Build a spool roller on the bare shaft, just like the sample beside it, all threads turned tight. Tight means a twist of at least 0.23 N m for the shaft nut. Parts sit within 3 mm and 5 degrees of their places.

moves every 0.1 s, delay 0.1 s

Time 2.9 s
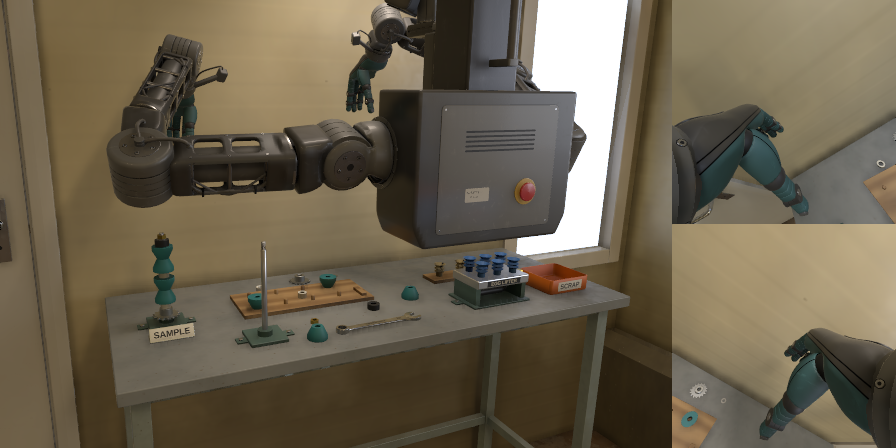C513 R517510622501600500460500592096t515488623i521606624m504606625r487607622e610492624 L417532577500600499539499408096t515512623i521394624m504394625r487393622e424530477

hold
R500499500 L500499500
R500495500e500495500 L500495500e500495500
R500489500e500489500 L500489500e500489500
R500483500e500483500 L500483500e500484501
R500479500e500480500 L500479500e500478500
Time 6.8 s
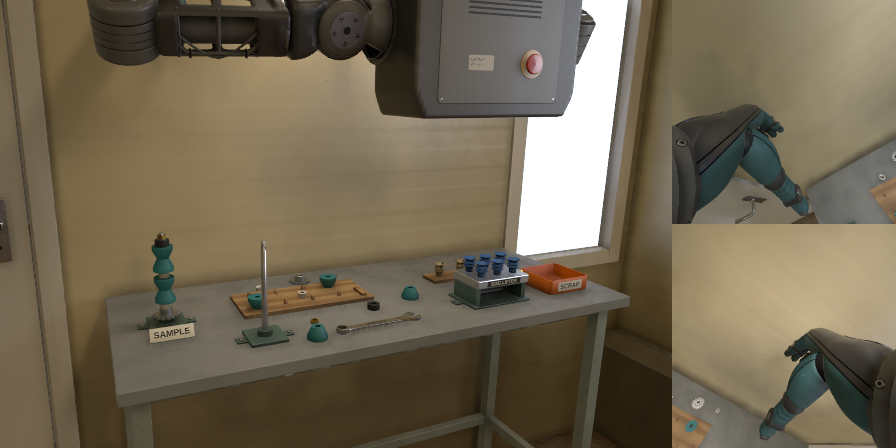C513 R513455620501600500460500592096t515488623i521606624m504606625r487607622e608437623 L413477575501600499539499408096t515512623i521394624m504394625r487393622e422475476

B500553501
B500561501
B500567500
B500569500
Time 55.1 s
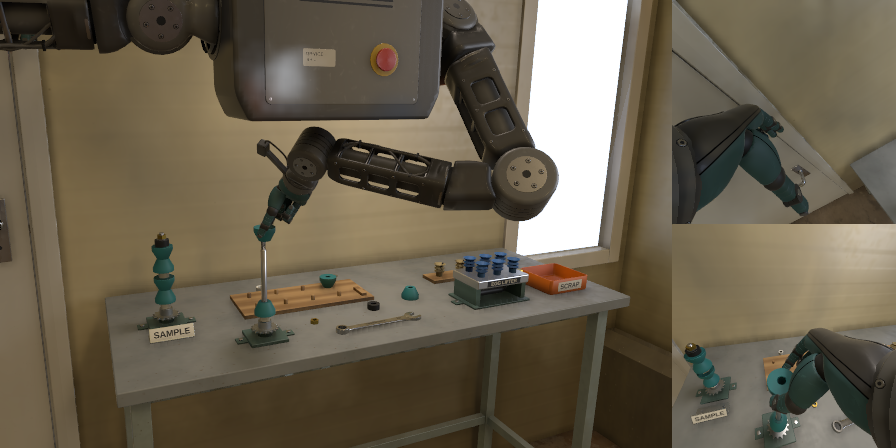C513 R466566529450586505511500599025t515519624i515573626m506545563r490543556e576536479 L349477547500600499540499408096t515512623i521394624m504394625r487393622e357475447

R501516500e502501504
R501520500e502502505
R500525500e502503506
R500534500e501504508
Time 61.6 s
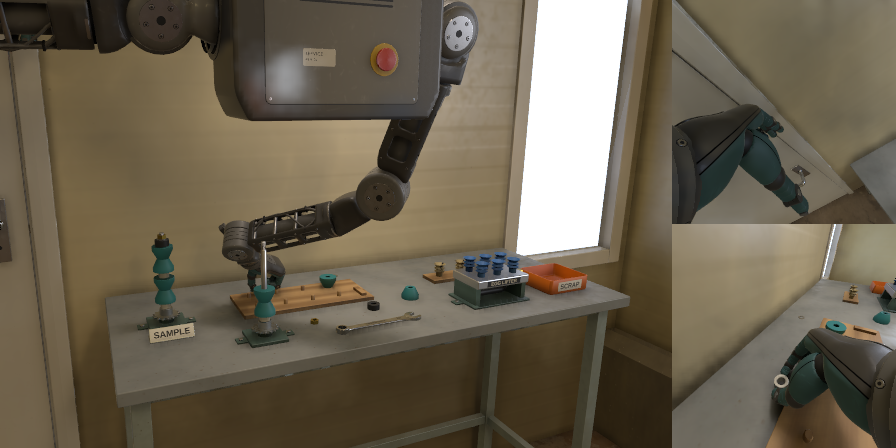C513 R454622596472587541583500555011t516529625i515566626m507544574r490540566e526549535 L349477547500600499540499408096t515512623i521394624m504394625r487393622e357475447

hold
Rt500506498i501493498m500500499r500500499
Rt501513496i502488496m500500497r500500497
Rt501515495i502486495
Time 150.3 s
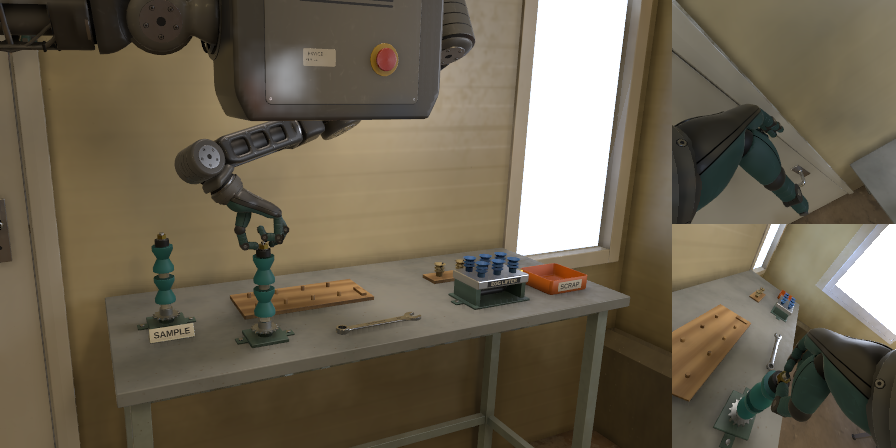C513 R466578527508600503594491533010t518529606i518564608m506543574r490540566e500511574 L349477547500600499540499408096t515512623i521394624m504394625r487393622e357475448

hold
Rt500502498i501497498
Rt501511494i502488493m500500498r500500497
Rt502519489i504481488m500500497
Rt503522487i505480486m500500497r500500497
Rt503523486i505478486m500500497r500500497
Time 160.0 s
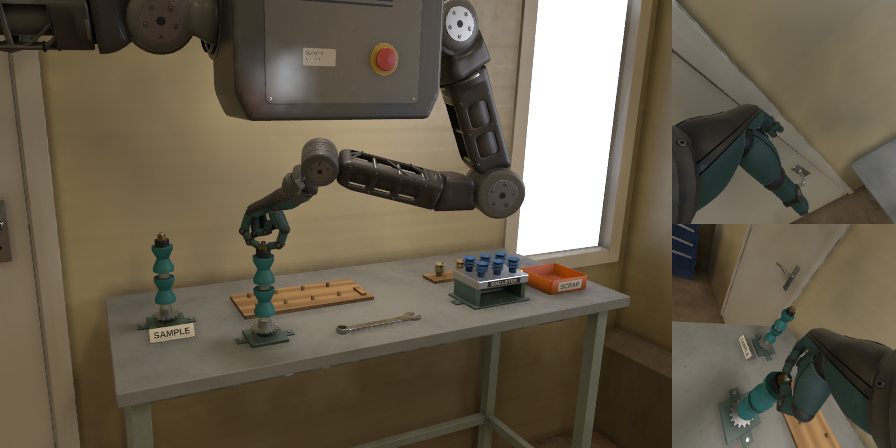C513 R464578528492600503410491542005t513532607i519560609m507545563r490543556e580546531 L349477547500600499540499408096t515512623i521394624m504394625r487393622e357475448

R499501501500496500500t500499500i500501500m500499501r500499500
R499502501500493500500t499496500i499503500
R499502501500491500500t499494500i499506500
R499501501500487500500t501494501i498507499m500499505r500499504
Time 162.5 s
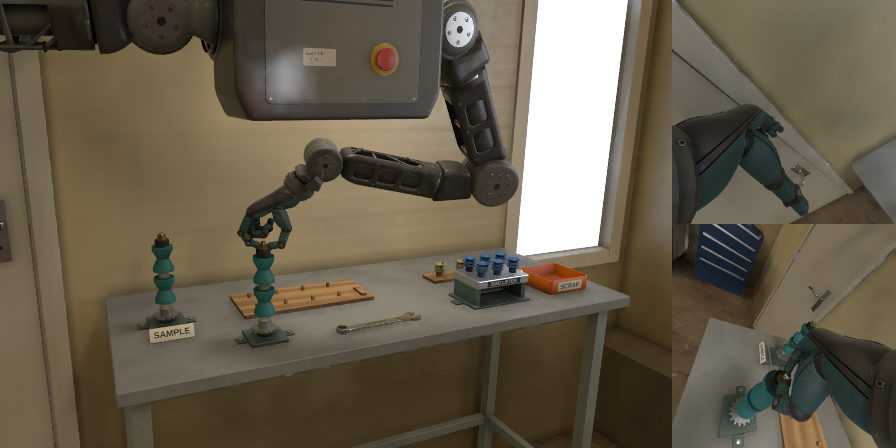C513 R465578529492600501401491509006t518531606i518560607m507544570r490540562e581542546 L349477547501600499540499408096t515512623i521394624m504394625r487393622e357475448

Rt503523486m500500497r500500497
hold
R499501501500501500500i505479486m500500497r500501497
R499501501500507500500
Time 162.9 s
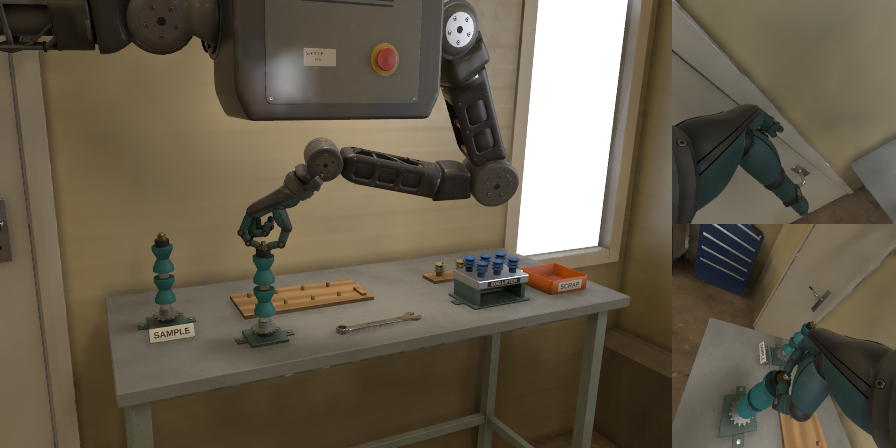C513 R465578529492600501401492509006t518532607i518560608m507544567r490541559e581542546 L349477547501600499540499408096t515512623i521394624m504394625r487393622e357475448

R499501500500513501500m500500497r500501498
R499501500500517501500
R500501501500518500500e498507476
R500501501500518500500t505523485i505479485m500501499r500502499
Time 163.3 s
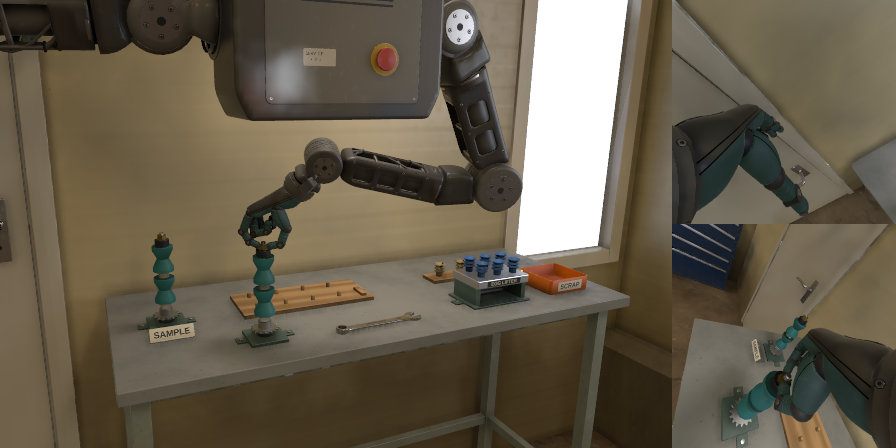C513 R464578528492600502404491526005t515532607i518560608m507544563r490542556e581544539 L349477547501600499540499408096t515512623i521394624m504394625r487393622e357475448

R500501501501517500500
R500501502501512500500
hold
hold
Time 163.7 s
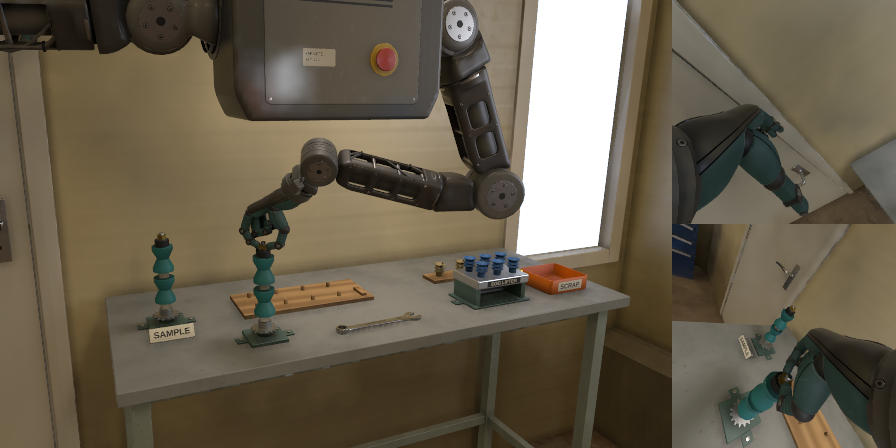C513 R464578528492600504410491543006t513532607i519560608m507545563r490544555e580546531 L349477547500600499540499408096t515512623i521394624m504394625r487393622e357475448

R501501502500506500500
R501501502500511500500
R501501502500514500500
R501501502500514500500t509523484
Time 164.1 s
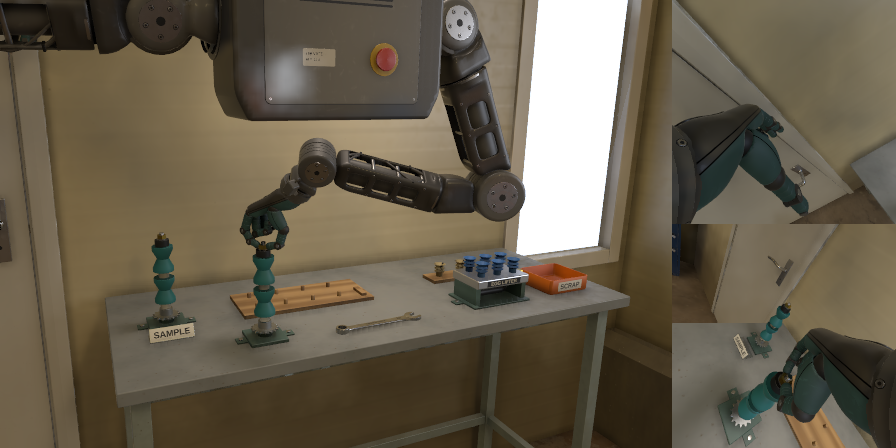C513 R464578528493600504415491551005t512532607i519560608m507545563r490544555e579547527 L349477547500600499540499408096t515512623i521394624m504394625r487393622e357475448

R501501502500510500500
hold
hold
R502502502500506500500t512523484
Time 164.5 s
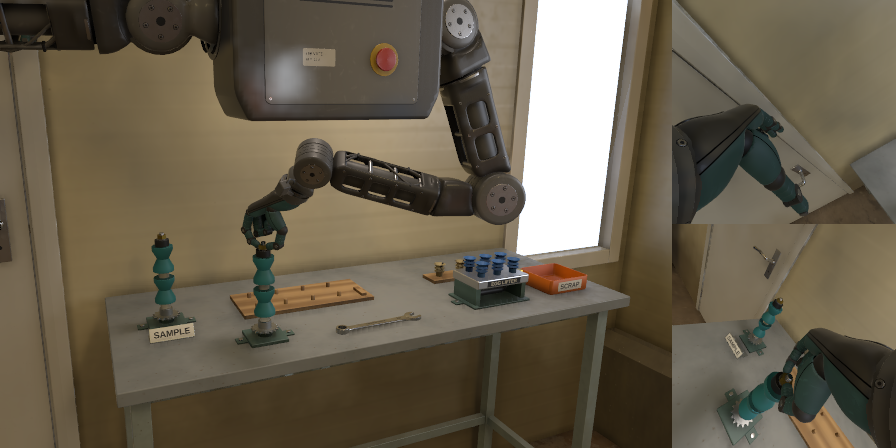C513 R464578528493600505420492559005t511533607i519560608m507545563r490544555e577548522 L349477547500600499540499408096t515512623i521394624m504394625r487393622e357475448

R502502502500511500500
R502502502501513500500
R501501501500513500500
R500501500500509500500
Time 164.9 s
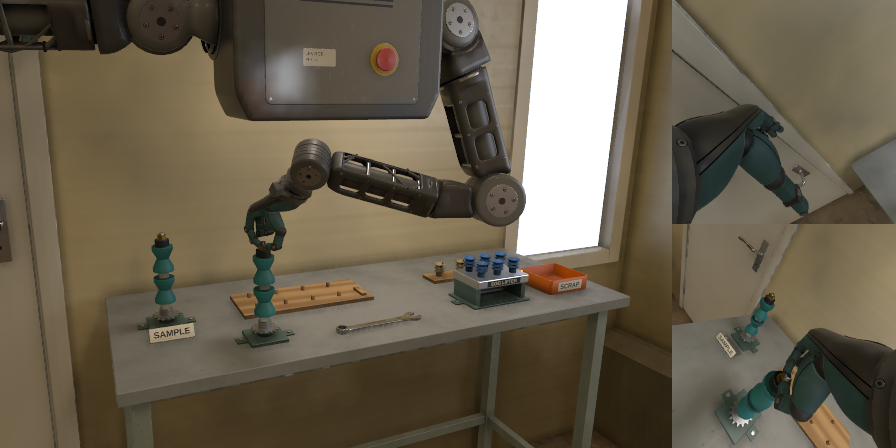C513 R465578529494600506428491569005t516533607i518560608m507545563r490544555e576548518 L349477547500600499540499408096t515512623i521394624m504394625r487393622e357475448

hold
hold
R500501500500507500500
R500501500500514500500e491501486
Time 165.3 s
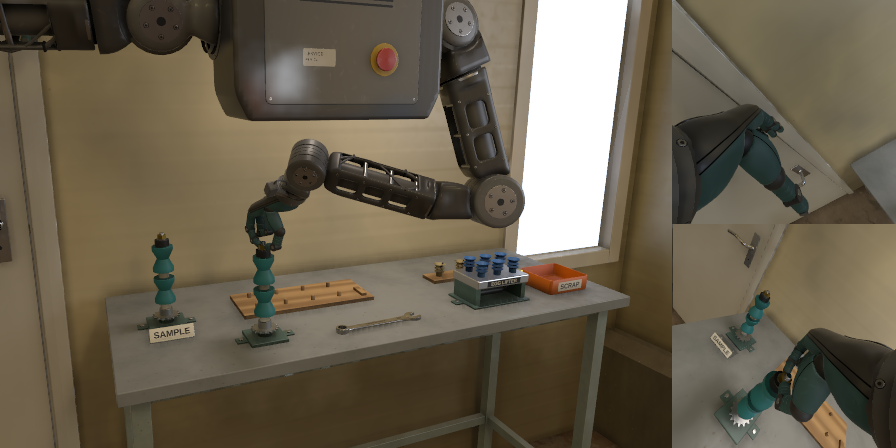C513 R465578529494600506432491573005t515533607i518561608m507545563r490544555e575549515 L349477547500600499540499408096t515512623i521394624m504394625r487393622e357475448

R500501500500518500500
R501501500500518500500
R501501501500518500500
R501501501500517500500
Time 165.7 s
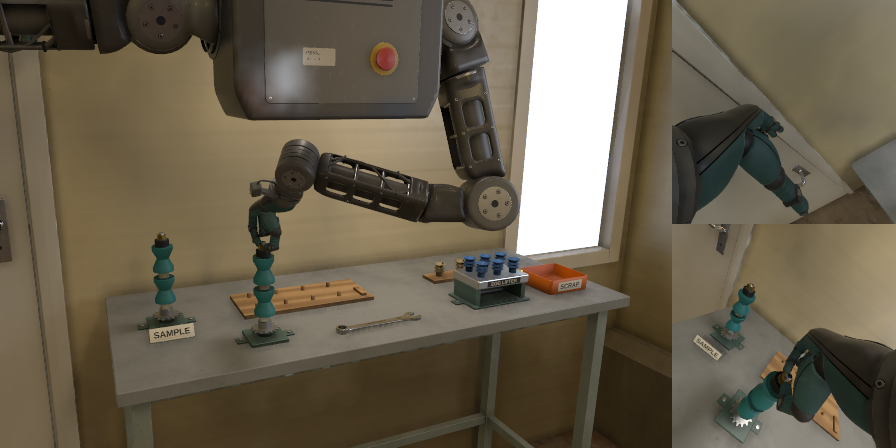C513 R465578528496600507449492586005t513533607i519561608m507545563r490544555e571549509 L349477547500600499540499408096t515512623i521394624m504394625r487393622e357476448

R502502501500512500500t512523484i504479486
hold
hold
hold
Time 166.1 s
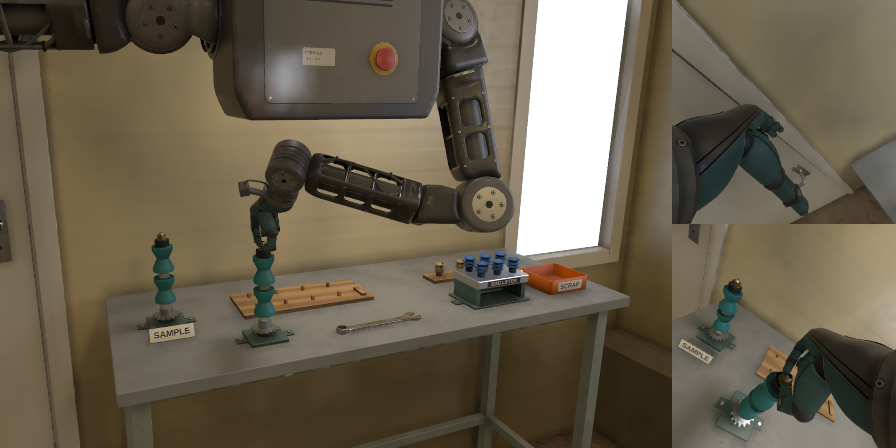C513 R465578528496600508460492591006t513533607i519561608m507545563r490544555e567549504 L349477547500600499540499408096t515512623i521394624m504394625r487393622e357475448

R502502501500499500500t509519489i503483490
R502502501500497500500t504507497i501494497
R502501501500495499500t500499500i501501500
R503499501500495499500t500497501i501503500
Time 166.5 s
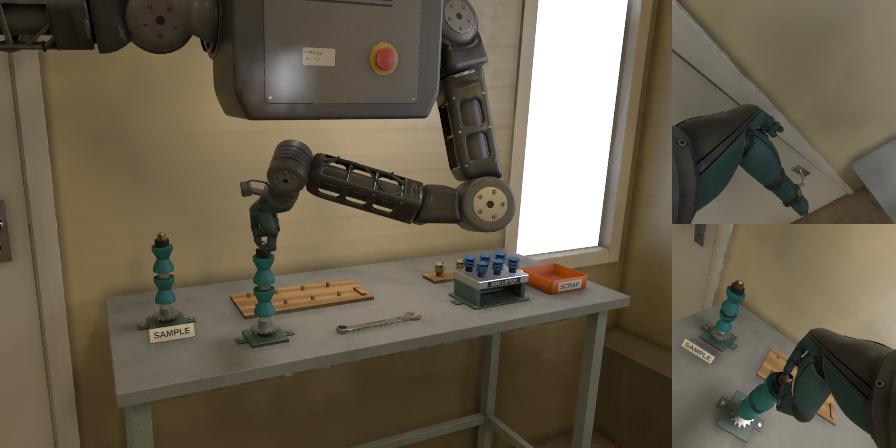C513 R464578528496600507457491590006t513532607i518561608m507545563r490544555e568549504 L349477547500600499540499408096t515512623i521394624m504394625r487393622e357475448

R502491501500496500500t499495501i500506500
R501483502t500485500i498517499m500499505r500498504
R505478506t500485501i497517500m500498507r500497506e500501503
R512478513t502488501i497512500m500498508r500498507e506500507
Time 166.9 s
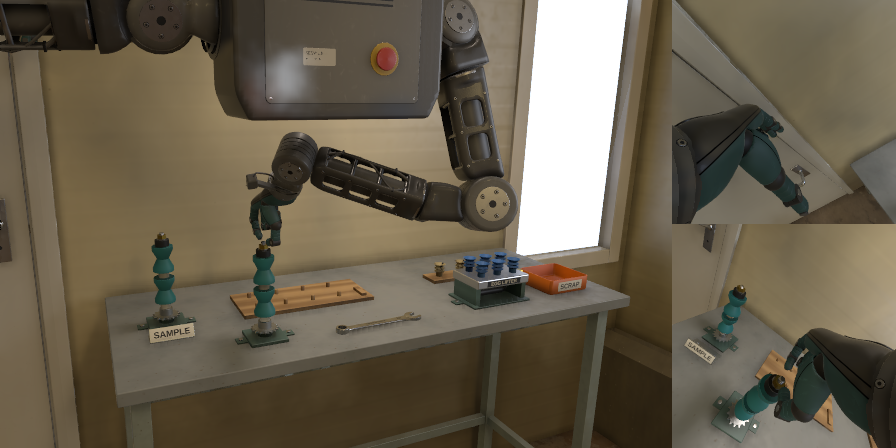C513 R466572530496600507453492588026t513519608i517576608m507543567r490542559e569549506 L349477547500600499540499408096t515512623i521394624m504394625r487393622e357475448

R522485525t502495500i498504501m499500506r500499506e518498514
R529494533i499500501m499501504r500500505e528494518
R533499537m500501503e534490522
R532499536e534488522
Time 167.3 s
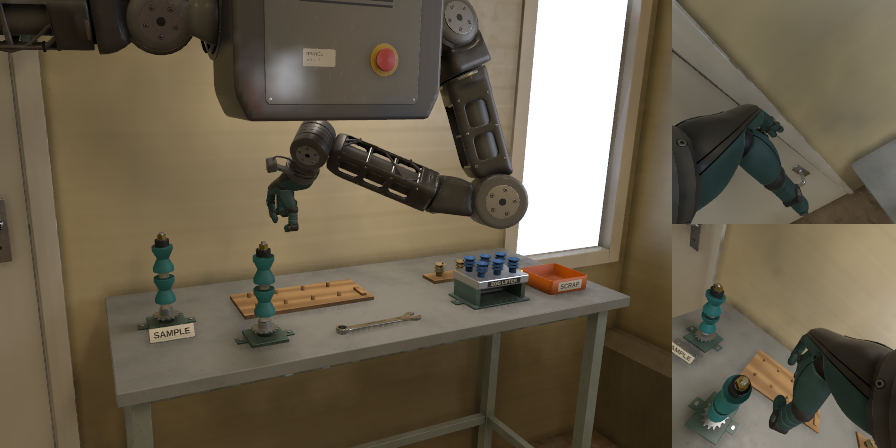C513 R475568540496600507453492588033t515514608i515580609m506543573r490541565e575548511 L349477547500600499540499408096t515512623i521394624m504394625r487393622e357475448

R527499530m500500501e529488519
R520499522
R511499512
hold
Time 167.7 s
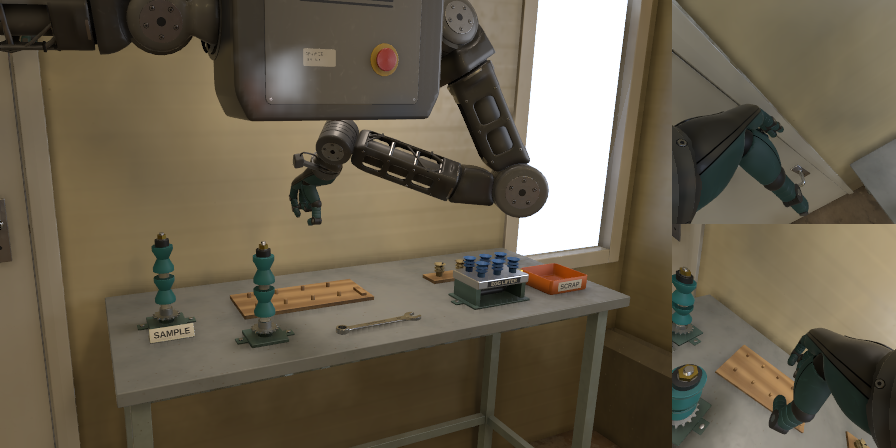C513 R485568551496600507453492588032t515514608i515580609m506543574r490541566e587543518 L349477547501600499540499408096t515512623i521394624m504394625r487393622e357475448

hold
hold
R500501500
hold
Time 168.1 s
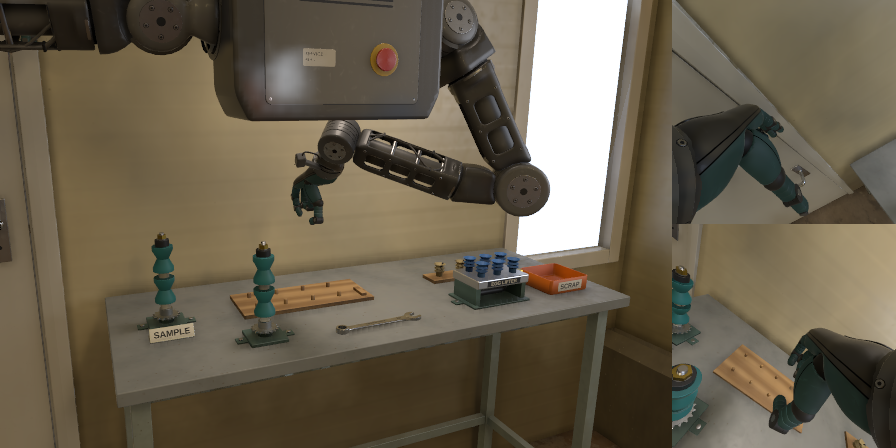C513 R485568551496600507453492588032t515514608i515580609m506543574r490541566e588543519 L349477547500600499540499408096t515512623i521394624m504394625r487393622e357475448

hold
hold
hold
hold
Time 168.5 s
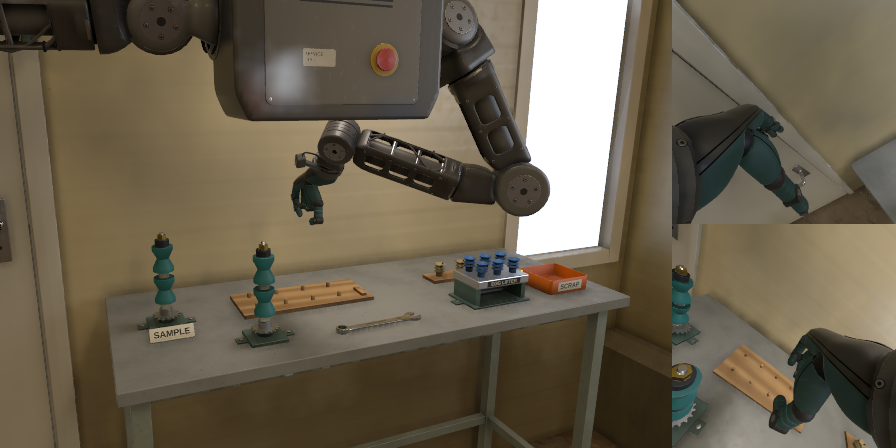C513 R485568551496600507453492588032t515514608i515580609m506543574r490541566e588543519 L349477547500600499540499408096t515512623i521394624m504394625r487393622e357475448

hold
hold
hold
hold
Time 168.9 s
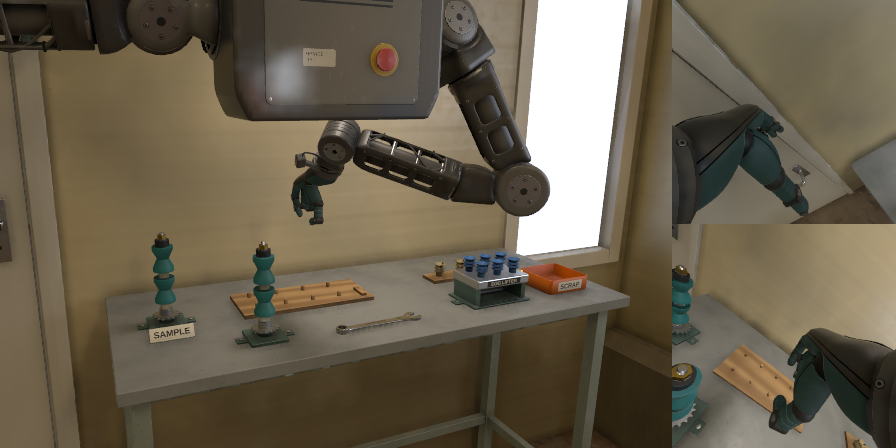C513 R485568551496600507453492588032t515514608i515580609m506543574r490541566e588543519 L349477547500600499540499408096t515512623i521394624m504394625r487393622e357475448

done
